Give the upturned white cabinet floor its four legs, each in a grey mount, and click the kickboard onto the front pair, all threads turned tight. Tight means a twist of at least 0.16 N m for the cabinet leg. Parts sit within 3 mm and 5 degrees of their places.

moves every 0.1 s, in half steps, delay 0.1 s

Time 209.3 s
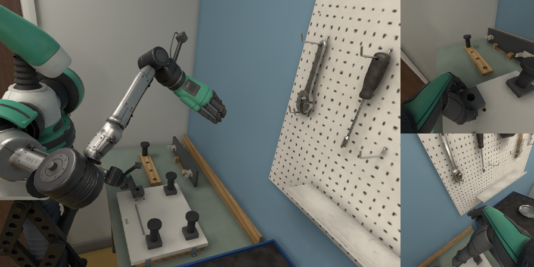C525 R512568443525567570589513455096t515488623i521606624m504606625r487607622l472604602e447582358 L446703504545587518538499407032t517486624i514423625m506455563r490457556l478458551e360663511

L510502493t500479497
L507502496
L503504497
L501506499
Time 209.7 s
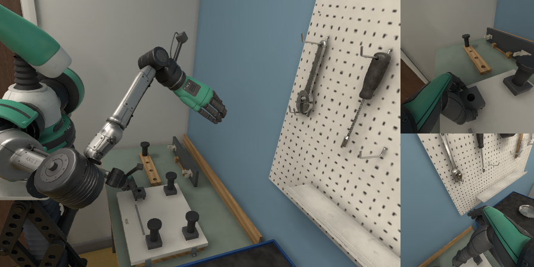C525 R512568443525567570589513455096t515488623i521606624m504606625r487607622l472604602e447582358 L448704503546587518538499407032t516486625i514423625m506455563r490457556l478458551e362663510

L500508500
L500510500
L500512500
L500512500t500479496i503521496
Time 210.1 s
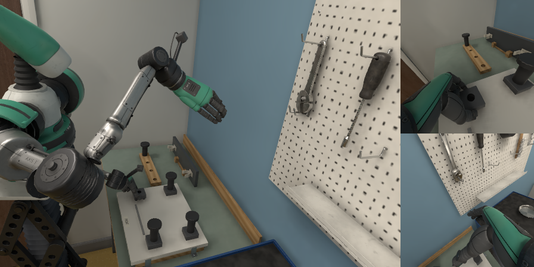C525 R512568443525567570589513455096t515488623i521606624m504606625r487607622l472604602e447582358 L448706503546587518538499407032t515486625i514423625m506455563r490457556l478458551e362663510

L499510499
L497506500
hold
hold
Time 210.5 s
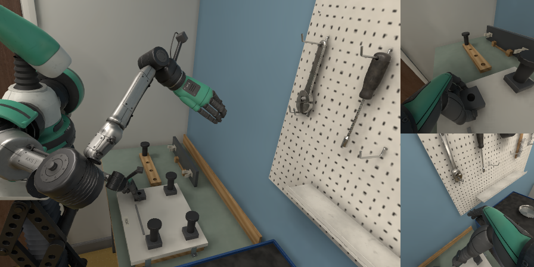C525 R512568443525567570589513455096t515488623i521606624m504606625r487607622l472604602e447582358 L448707503546587518538499407032t515486624i515423625m506455563r490457556l478458551e362663509

L500500497t500485498i502515498
L502498496t500496500i500504500
Lt500501500i500499500
Lt500502500
Lt500502500i500499500
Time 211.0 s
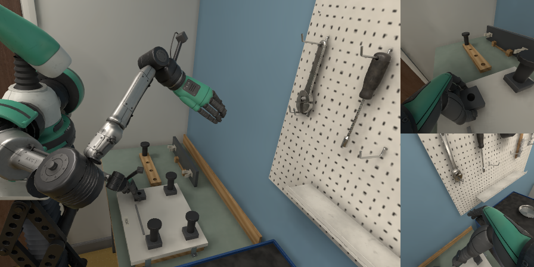C525 R512568443525567570589513455096t515488623i521606624m504606625r487607622l472604602e447582358 L449707503545587518538499407034t515487625i515421626m506455563r490457556l478458551e362663509

Lt500503500i500499500
Lt500506500i500495500m500501502r500501502l500501501
Li500492500m500501506r500502504l500501503
Lm500502507r500503505l501502506
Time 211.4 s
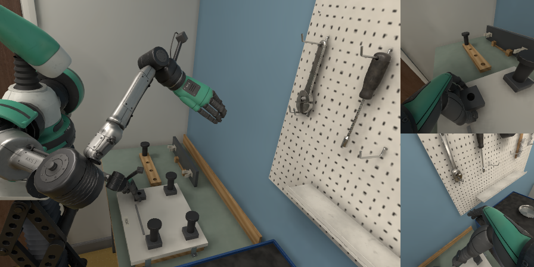C525 R512568443525567570589513455096t515488623i521606624m504606625r487607622l472604602e447582358 L449707502546587517538499407039t515491625i515418626m506455563r490457556l478458551e362663509

L497494500t500502500i500497500m500501507r500501506l500501504
L491466502t500507500i500494500m500500505
L485440511499502501500t500507500r500499503l500500502e488498519
L484444544497514506500m500500502r500500502e475492547
